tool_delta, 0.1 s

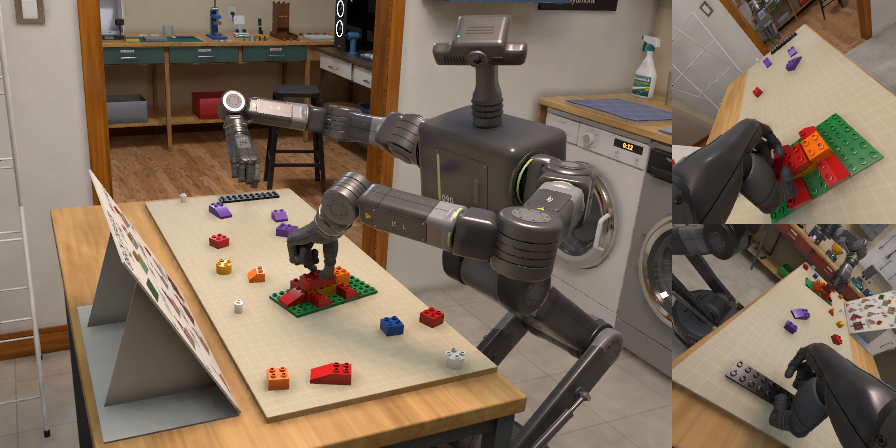R -204 598 1829, 0 100 0, 42 0 -91, 14, tips 18 26 106, 17 67 107, 6 43 74, -10 40 66, -21 39 60. L -13 585 1259, 0 100 2, 58 1 -81, 8, tips 18 -31 107, 18 -62 108, 7 -45 65, -10 -43 57, -21 -41 52. Base. Camera 642, 1 35 94, 100 -4 0

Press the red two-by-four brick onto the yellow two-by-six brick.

R500500500500500500501t500500500i500500500m500500500r500500500l500500500 L502501502500500500492t500496498i501506497m500500500r500500499l500500500 B500500500
